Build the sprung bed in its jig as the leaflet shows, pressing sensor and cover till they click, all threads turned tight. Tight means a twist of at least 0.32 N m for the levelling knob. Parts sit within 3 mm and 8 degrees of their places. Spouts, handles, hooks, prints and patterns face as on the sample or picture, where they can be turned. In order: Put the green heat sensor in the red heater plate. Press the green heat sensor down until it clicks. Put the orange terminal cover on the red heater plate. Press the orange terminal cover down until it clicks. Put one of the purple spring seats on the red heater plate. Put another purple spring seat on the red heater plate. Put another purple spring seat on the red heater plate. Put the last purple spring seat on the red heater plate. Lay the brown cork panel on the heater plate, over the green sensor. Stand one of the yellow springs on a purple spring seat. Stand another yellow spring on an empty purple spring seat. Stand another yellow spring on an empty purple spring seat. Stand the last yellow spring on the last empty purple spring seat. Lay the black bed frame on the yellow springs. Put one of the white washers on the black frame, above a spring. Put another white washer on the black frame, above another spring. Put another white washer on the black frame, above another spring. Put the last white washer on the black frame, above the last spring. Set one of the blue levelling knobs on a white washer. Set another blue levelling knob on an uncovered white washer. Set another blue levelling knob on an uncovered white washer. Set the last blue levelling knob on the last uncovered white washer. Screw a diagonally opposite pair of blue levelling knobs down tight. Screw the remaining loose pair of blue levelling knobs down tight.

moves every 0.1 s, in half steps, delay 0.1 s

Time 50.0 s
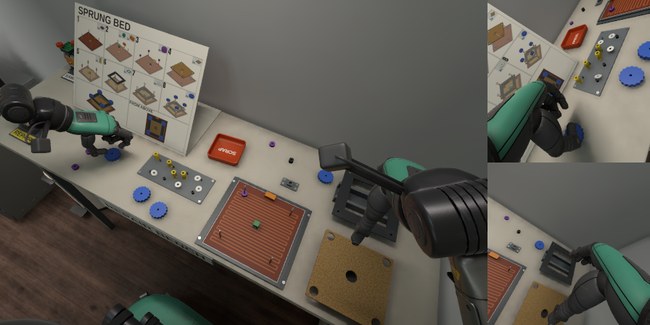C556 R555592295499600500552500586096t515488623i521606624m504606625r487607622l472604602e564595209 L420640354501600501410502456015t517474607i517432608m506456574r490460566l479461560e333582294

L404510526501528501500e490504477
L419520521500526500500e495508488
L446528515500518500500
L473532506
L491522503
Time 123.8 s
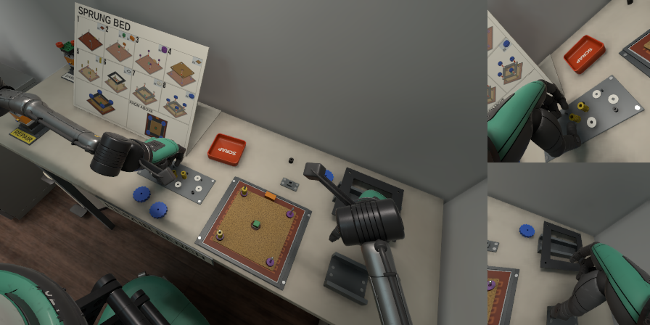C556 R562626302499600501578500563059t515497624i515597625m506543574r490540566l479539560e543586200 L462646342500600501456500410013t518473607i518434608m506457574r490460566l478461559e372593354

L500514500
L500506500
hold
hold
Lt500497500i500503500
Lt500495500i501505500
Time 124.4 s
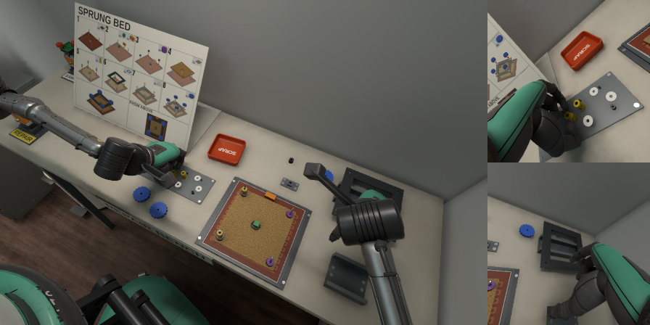C556 R562626302499600501578500563059t515497624i515597625m506543574r490540566l479539560e543586200 L462649342500600501456501410013t518473607i518434608m506457574r490460566l478461559e372595354

hold
Lt500497500i501505500
Li500505500
Lt500498499i500505500
Lt500498500i500505500
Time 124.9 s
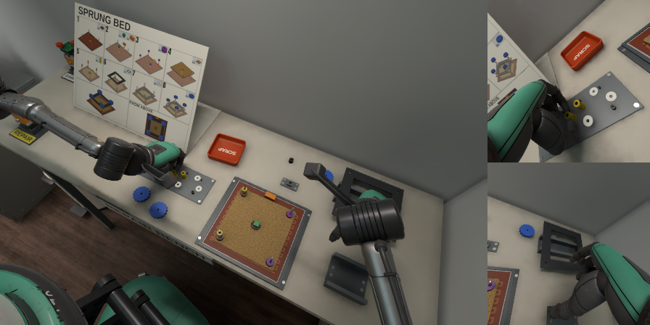C556 R562626302499600501578500563059t515497624i515597625m506543574r490540566l479539560e543586200 L462649342500600501456501410003t518467607i518441608m506457574r490460566l478461559e372595354

Lt500501499i500501499
Lt500499498i500502498m500500498r500500498l501500499
Lt500498498m500500497r500500497l501500497
Lt500496499i500502499m500500497r500500497
Lt500498500m500500497r500500497l500500497
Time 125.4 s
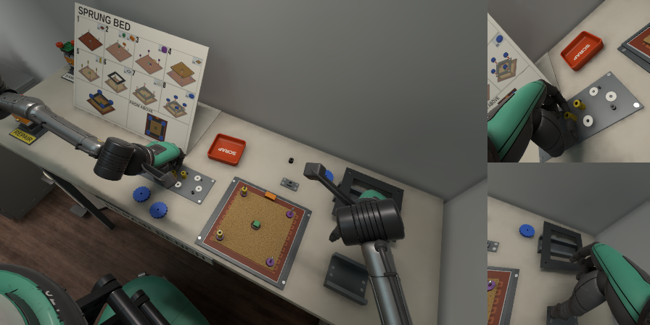C556 R562626302499600501578500563059t515497624i515597625m506543574r490540566l479539560e543586200 L462649342500600501456501410002t518466605i519443607m507457572r490460564l479461557e372595354

Lm500500497r500500497
Lt501498499i501503499m500500497l500499498
Lm500500497r500499498
L500496500
L499480499e501486501
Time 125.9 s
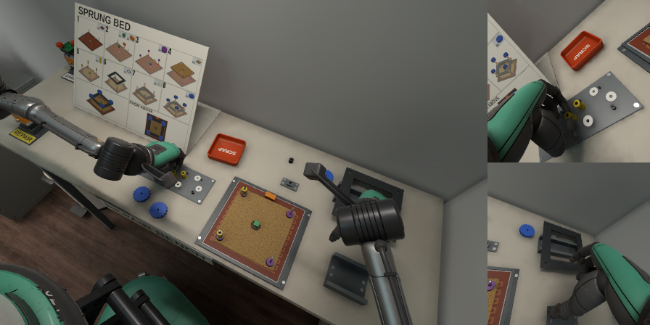C556 R562626302499600501578500563059t515497624i515597625m506543574r490540566l479539560e543586200 L462649342500600501456501410001t518466606i519443608m507456567r490459560l479460554e372595354

L503462494e506478503
L519444482500504500500
L541436465500506500500
L562456446500510500500
L579480432500512500500e605496504
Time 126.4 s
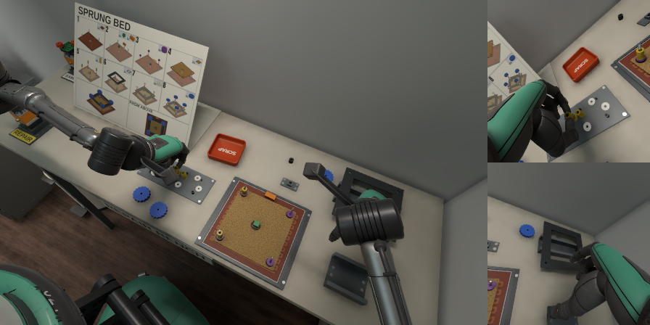C556 R562626302499600501578500563059t515497624i515597625m506543574r490540566l479539560e543586200 L468637337501600501454501411001t518466606i519443608m507456566r490459560l479460554e378591355

L585496427500514500500e611500496
L585500424499514499500e610502486
L585500424499514499500e607504477
L584500425499514499500e600502470
L584498425500514497500e595502464
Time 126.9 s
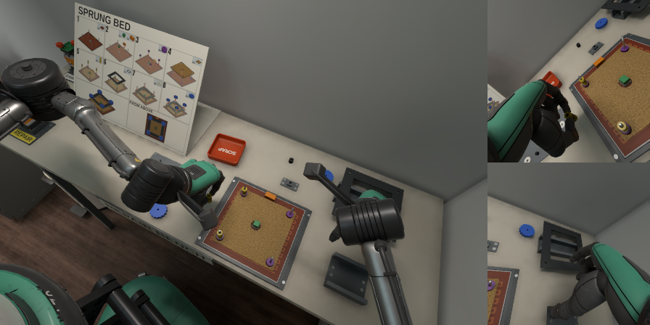C556 R562626302499600501578500563059t515497624i515597625m506543574r490540566l479539560e543586200 L490636317500600500443500418001t518466606i519443608m507456566r490459560l479460554e407591352

L584498425500514497500e591502457
L584500425499514499500e585502451
L584500425499514499500e578500446
L579500429500514497500e571500445
L572500436499512496500e562500446
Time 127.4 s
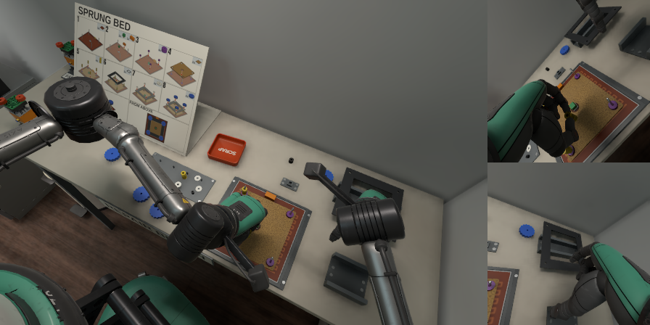C556 R562626302499600501578500563059t515497624i515597625m506543574r490540566l479539560e543586200 L512636297501600499433500426001t518466606i519443608m507456566r490459560l479460554e431591340

L557498450499510496500
L538498467499506499500
L519500485
hold
L499500501500502497500
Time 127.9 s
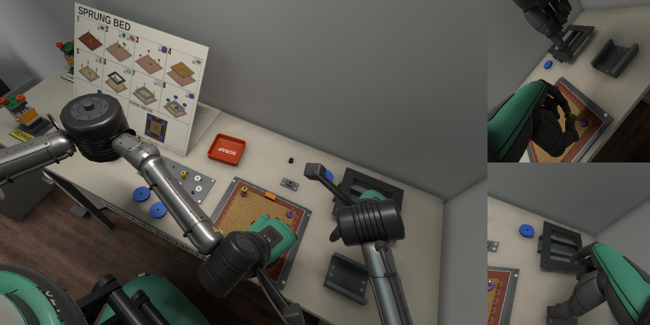C556 R562626302499600501578500563059t515497624i515597625m506543574r490540566l479539560e543586200 L524636287501600499428500430001t518466606i519443608m507456566r490459560l479460554e442591329

hold
hold
hold
L500500500501500499500
L500500500504500496500
L500504500
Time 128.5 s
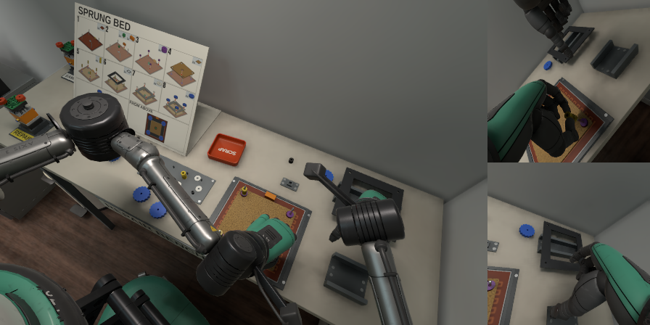C556 R562626302499600501578500563059t515497624i515597625m506543574r490540566l479539560e543586200 L523636287503600499428501431001t518466606i519443608m507456566r490459560l479460554e442591329

L499508499t500499500i500504498m500499500r500499499l500499499
L497510500
L500508500
L500506500
L500498500
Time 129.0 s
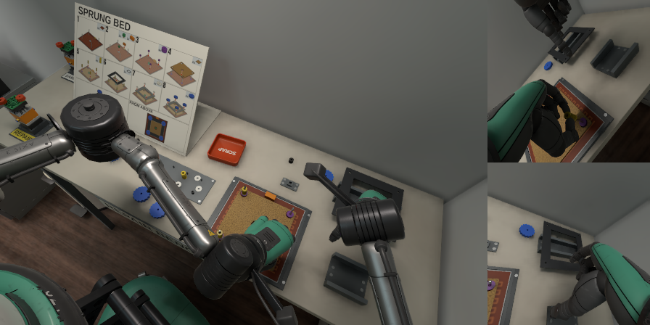C556 R562626302499600501578500563059t515497624i515597625m506543574r490540566l479539560e543586200 L523638287504600501428504431002t518466606i519443607m507456566r490458559l478459553e441591330

hold
hold
hold
hold
hold
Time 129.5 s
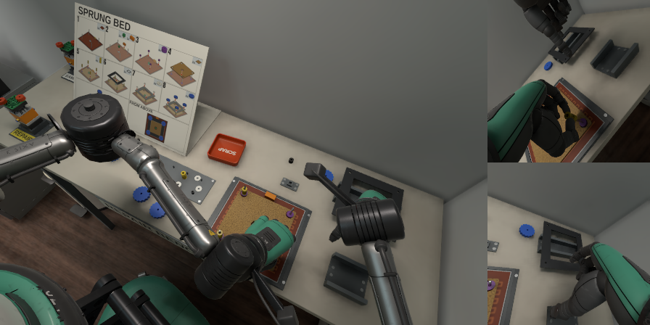C556 R562626302499600501578500563059t515497624i515597625m506543574r490540566l479539560e543586200 L523637287504600501428504431002t518466606i519443607m507456566r490458559l478459553e442591329

L499510501
L499520501
L500532500
L500536500
L499534499
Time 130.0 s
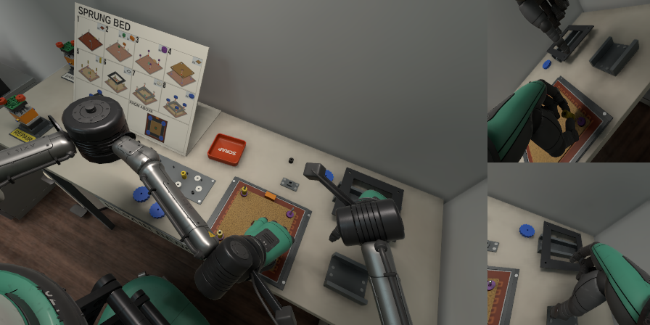C556 R562626302499600501578500563059t515497624i515597625m506543574r490540566l479539560e543586200 L523641288504600501428504431002t518466606i519443607m507456566r490458559l478459553e441593329

L499522499i501503499
L499512499t500499500i500501500
Lt500501500i500499500
Lt500502500i500499500
Lt500502500i500498499
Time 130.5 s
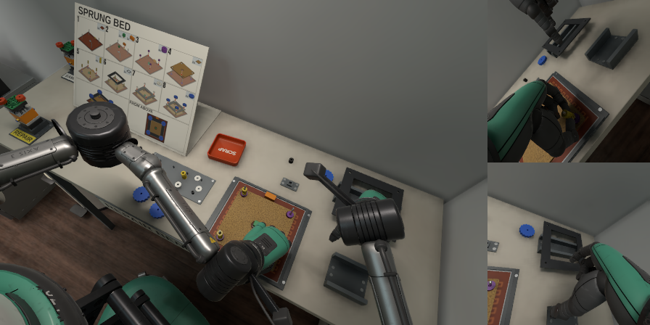C556 R562626302499600501578500563059t515497624i515597625m506543574r490540566l479539560e543586200 L523646288504600501428503431003t518467607i518443608m507456566r490458559l478459553e441596329

Lt500503500i499498500
Lt500506501i499493500m500500501r500500501l500500501
Lt500503500i499493500m500501504r500500502l501502503
Lm500501505l500501504
Lm500501505r500500502l500501504
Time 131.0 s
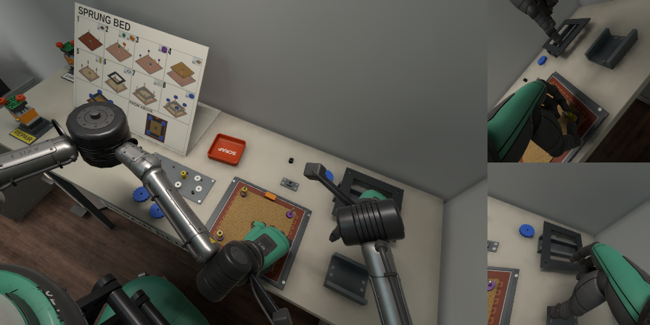C556 R562626302499600501578500563059t515497624i515597625m506543574r490540566l479539560e543586200 L523646288504600501428503431012t518473607i518436608m507456568r490458560l478460554e441596329

L500496500t499500499m500500504r500500502l500501502
L500480500l500500502
L496464504r500500502l501500502
L479456519501512501500r500500502
L463456537501524501500e453472552
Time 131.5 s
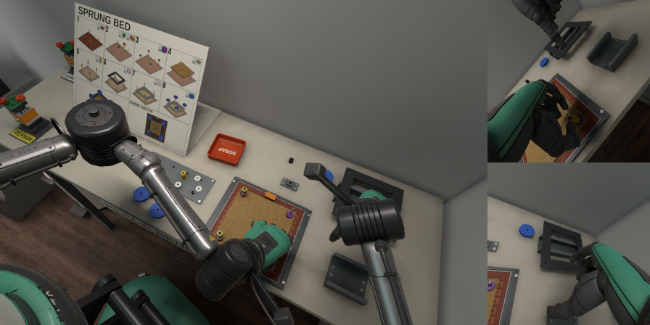C556 R562626302499600501578500563059t515497624i515597625m506543574r490540566l479539560e543586200 L523642288504600501428503431012t517472606i517434607m507457574r490458563l478461559e441594330

L450470549500532500500r500501501e430478565
L444488557499534501500r500501501
L441498557500536503500
L443500556500538503500r500501501
L443500556499538501500
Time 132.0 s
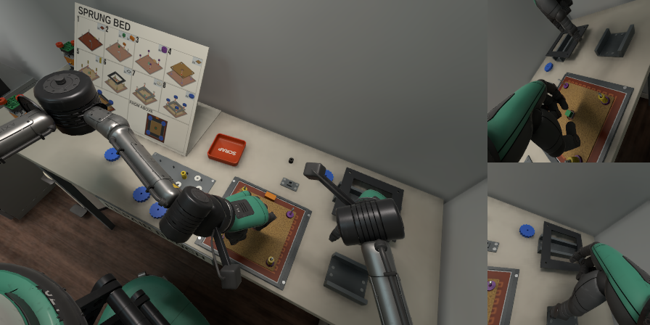C556 R562626303499600501578500563059t515497624i515597625m506543574r490540566l479539560e543586200 L510636300504600501412503454012t517472606i517434607m507457574r490459565l479461560e422591345

L443500559499536501500e400496536
L441500557500536503500e400492527
L441498557501538501500e400492519
L443498556501538501500
L444500557500536503500
